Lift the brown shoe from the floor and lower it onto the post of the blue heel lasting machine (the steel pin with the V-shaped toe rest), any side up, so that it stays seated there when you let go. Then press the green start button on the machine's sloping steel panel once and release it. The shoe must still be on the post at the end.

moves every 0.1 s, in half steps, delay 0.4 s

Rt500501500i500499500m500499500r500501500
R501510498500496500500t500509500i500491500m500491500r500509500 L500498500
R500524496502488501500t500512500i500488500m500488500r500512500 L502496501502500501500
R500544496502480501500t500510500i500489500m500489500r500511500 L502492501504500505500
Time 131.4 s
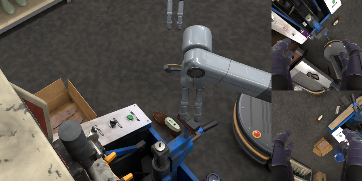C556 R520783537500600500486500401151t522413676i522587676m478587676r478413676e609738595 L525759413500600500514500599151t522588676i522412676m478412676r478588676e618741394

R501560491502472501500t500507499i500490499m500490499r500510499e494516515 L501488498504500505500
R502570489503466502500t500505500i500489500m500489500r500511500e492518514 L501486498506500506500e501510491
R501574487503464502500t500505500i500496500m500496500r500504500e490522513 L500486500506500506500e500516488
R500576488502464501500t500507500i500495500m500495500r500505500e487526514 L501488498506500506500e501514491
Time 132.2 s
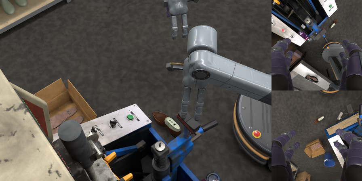C556 R520805533498600503521503402115t522432676i522566676m478566676r478434676e606744599 L525755413494600506514495599151t522588676i522412676m478412676r478588676e618743391

R501576487503464502500t500499500i500511500m500511500r500489500e486526504 L501486498506500506500
R502576489504464500500t500498500i500507500m500507500e486528501 L502486501506500506500
R502574489504464500500e485528498 L502486501506500506500
R501576487503464502500e485530498 L502486501505500507500
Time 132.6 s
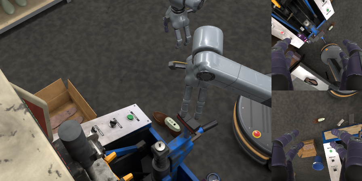C556 R519822531496600505546506412099t522438676i522557676m478557676r478444676e603750600 L525752413489599510515492599151t522588676i522412676m478412676r478588676e619745389

R500576488503466502500e486530496 L501486498505500507500
R502576489504466500500e485530494 L503486499506500506500
R502574489504464500500e484530491 L500488500506500506500
R500576488504464500500e485528489 L500488500506500506500
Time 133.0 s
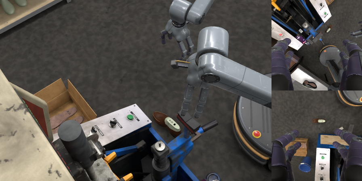C556 R520838528494600507569509428108t522436676i522563676m478563676r478437677e599756600 L525749414485598514515488598151t522588676i522412676m478412676r478588676e620746388

R500576488504466500500 L501488498506500506500
R500576488504466500500 L501486498506500506500
R502576489505464499500 L502486501506500506500
R502576489505464499500e488530484 L502486501505500507500
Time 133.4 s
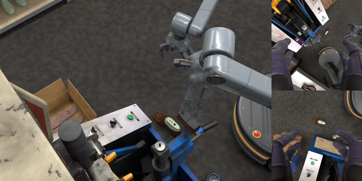C556 R520855526493599509586511450108t522436676i522563676m478563676r478436676e596763597 L525746414480596518516485598151t522588676i522412676m478412676r478588676e621747387

R502576489506466501500e487528479 L502488501505500507500
R501574487506466501500e489530480 L503486499506500506500
R501576487505464499500e489536480 L501486498506500506500
R500576488505464499500e488540477 L500488500506500506500
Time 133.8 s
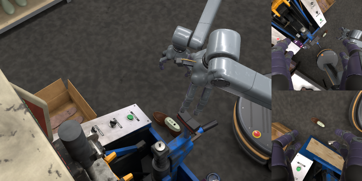C556 R520872523492599511596511475108t522436676i522563676m478563676r478436676e592771594 L525743414476594522517481597151t522588676i522412676m478412676r478588676e623748386

R502576489505466499500e490540478 L500488500506500506500
R503574488505466499500e491540476 L500486500506500506500e498510496
R502574489507464500500e493540473 L503486499506500506500e496512495
R500576488507464500500e494542471 L501488498504500505500e500512496
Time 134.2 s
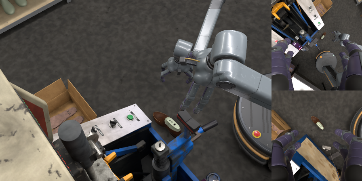C556 R519889521490599513599510502108t522436676i522563676m478563676r478436676e589779588 L525741414472592527517478596151t522588676i522412676m478412676r478588676e624749384

R500576488505466499500e494542471 L500486500505500507500
R500576488505466499500e496546467 L502488501505500507500
R502576489508464498500e500544468 L502486501506500506500
R500570488508466498500 L502486501506500506500
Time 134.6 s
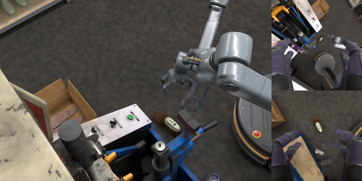C556 R520906518488598516595507529108t522436676i522563676m478563676r478436676e587788582 L525738413468590530518475595151t522588676i522412676m478412676r478588676e623751383

R502568489505470499500e503562479 L501490498504500505500
R501554491503476499500e507556495 L500492500504500505500
R501538494503482499500 L501492503
R499520497502490501500
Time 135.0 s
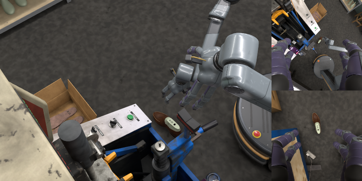C556 R519924515486597518583502556108t522436676i522563676m478563676r478436676e587799574 L525734414463586534520471594151t522588676i522412676m478412676r478588676e624752382

R503508499502496501500
hold
hold
hold
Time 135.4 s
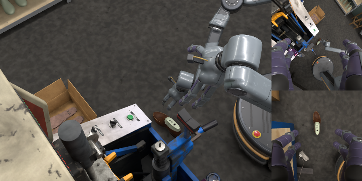C556 R520931514485597518576500565108t522436676i522563676m478563676r478436676e588808572 L525733414462585536520470593151t522588676i522412676m478412676r478588676e625753382

R500502500 L500502500
R500510500e500510500 L500510500e501512498
R500520500e500522500 L500520500e500522500
R500530500e499532502 L500530500e500532500
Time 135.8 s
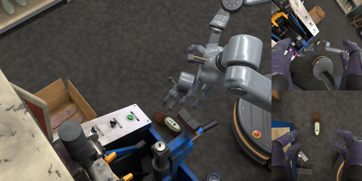C556 R520931514484597518576500565108t522436676i522563676m478563676r478436676e588808572 L525733414462585536520470593151t522588676i522412676m478412676r478588676e625753382

R499540502e500538500 L500538500e501540498
R500548500e502544497 L500546500e503546495
R500544500e501542498 L500544500e505542496
R500538500e500538500 L500538500502500501500e503538499
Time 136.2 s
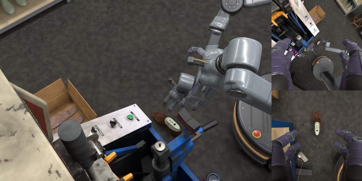C556 R520936514484597518576500565108t522436676i522563676m478563676r478436676e588812572 L525738413462585536520470593151t522588676i522412676m478412676r478588676e625757382

R500538500e500538500 L502538501e500542500
R500542500e500542500 L502542501500500500500e500544500
R500542500e500542500 L500542500e499542502
R500542500e499542502 L499540502e499542502
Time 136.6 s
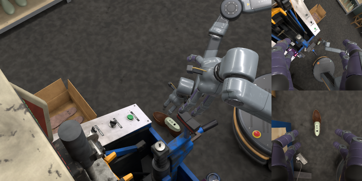C556 R520945514484597518576500565108t522436676i522563676m478563676r478436676e588821571 L525747413461585536520470593151t522588676i522412676m478412676r478588676e625766381

R500542500e499542502 L499542502e500542500
R500542500e500544500 L500544500e501544498
R500540500e500540500 L501540498e500542500
R500540500e499540502 L500540500e500540500
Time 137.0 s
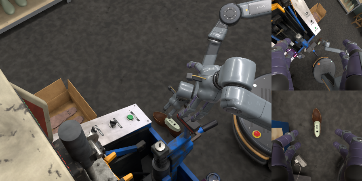C556 R520955514484597518576500565108t522436676i522563676m478563676r478436676e588830571 L525756414461585536520470593151t522588676i522412676m478412676r478588676e625776381

R500540500e500542500 L501540503e500542500
R500542500e500542500 L502542501e500542500
R500542500e499542502 L500540500e500542500
R500542500e500542500 L500540500e500542500
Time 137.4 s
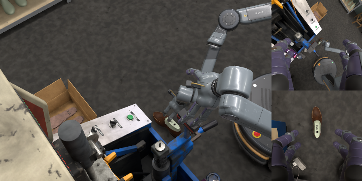C556 R520964514484597518576500565108t522436676i522563676m478563676r478436676e588840571 L525766413461585536520470593151t522588676i522412676m478412676r478588676e625785381

R500540500e499540502 L500540500e500540500
R500540500e499540502 L500542500e500542500
R500542500e499542502 L500542500e500544500
R500542500e499542502 L502542501e500544500
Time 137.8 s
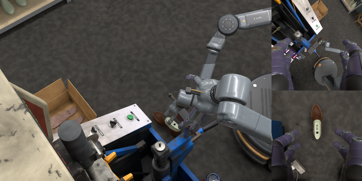C556 R520974514484597518576500565108t522436676i522563676m478563676r478436676e588849571 L525776414461585536520470593151t522588676i522412676m478412676r478588676e625794381

R500538500e498540503 L502536501e499540502
R500528500e499532506 L500528500e497532505
R500518500 L499518502e498520503
hold
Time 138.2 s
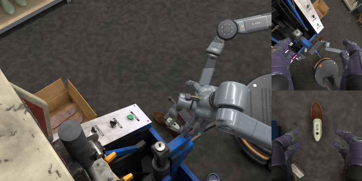C556 R520983514484597518576500565108t522436676i522563676m478563676r478436676e588858571 L525784414461585536520470593151t522588676i522412676m478412676r478588676e625804381

L502500501
hold
hold
hold
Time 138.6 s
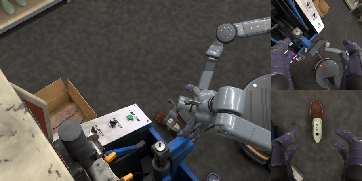C556 R520987514484597518576500565108t522436676i522563676m478563676r478436676e588863572 L525788414461585536520470593151t522588676i522412676m478412676r478588676e625808382

R501520503498500499500t500505500i500497500m500497500r500502500
R500544504498502499500t500513500i500488500m500488500r500510500
R500568504498502499500r500510500
R499582502i500495500m500495500r500509499e521574475
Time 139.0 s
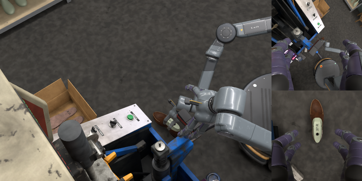C556 R520987514484597518576500565108t522436676i522563676m478563676r478436676e588863572 L525788414461585536520470593151t522588676i522412676m478412676r478588676e625808382

R502586501i500497500m500497500e526578471
R502580501t500494500i500494500m500494500r500504500e531574467
R499564497499500502500t500508499i500479498m500479498r500520498e532564468
R500552500t500506499i500493500m500493500r500508500e530552469
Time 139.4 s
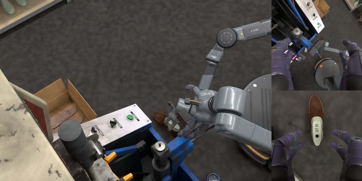C556 R519999515486597517576500565085t522449676i522553676m478553676r478446676e591874568 L525789413461585536520470593151t522588676i522412676m478412676r478588676e625808382

R500544500t500501499i500506500m500506500r500495500e525536468
R500534500t500496500
R500518500
R500506500
